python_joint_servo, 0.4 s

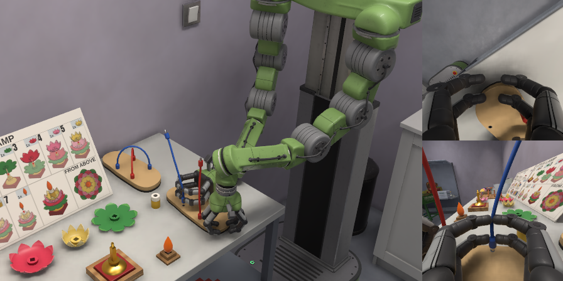R joints -25 -29 45 62 61 33 17, 597 -81 66, 100 -3 -1, -3 -100 -3, 0, tips 19 -8 129, 18 7 130, -18 11 129, -18 -12 129. L joints -13 16 37 50 134 129 -69, 574 83 14, 0 -1 -100, 81 -58 1, 23, tips 18 20 131, 18 -19 130, -18 -18 130, -18 18 130. Torso joints 679. Base. Camera 1553 953 1133, -62 -59 -52, -70 71 3
right.servo_j([-0.434, -0.499, 0.788, 1.078, 1.059, 0.575, 0.294])
right.gripper.move(0.000)
right.move_thumb(0.019, -0.008, 0.129)
right.move_index(0.018, 0.007, 0.130)
right.move_middle(-0.018, 0.011, 0.129)
right.move_ring(-0.018, -0.012, 0.129)
left.servo_j([-0.219, 0.273, 0.647, 0.881, 2.345, 2.255, -1.210])
left.gripper.move(0.023)
left.move_thumb(0.018, 0.020, 0.131)
left.move_index(0.018, -0.019, 0.130)
left.move_middle(-0.018, -0.018, 0.130)
left.move_ring(-0.018, 0.018, 0.130)
torso.move(0.679)
base.move(0.000, 0.000, 0.000)

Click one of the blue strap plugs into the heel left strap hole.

right.servo_j([-0.433, -0.470, 0.753, 1.064, 1.026, 0.582, 0.327])
right.move_thumb(0.018, 0.007, 0.118)
right.move_index(0.018, -0.017, 0.112)
right.move_middle(-0.018, -0.012, 0.113)
right.move_ring(-0.018, 0.012, 0.114)
left.servo_j([-0.224, 0.272, 0.627, 0.880, 2.349, 2.227, -1.191])
left.move_middle(-0.018, -0.034, 0.137)
left.move_ring(-0.018, 0.033, 0.137)
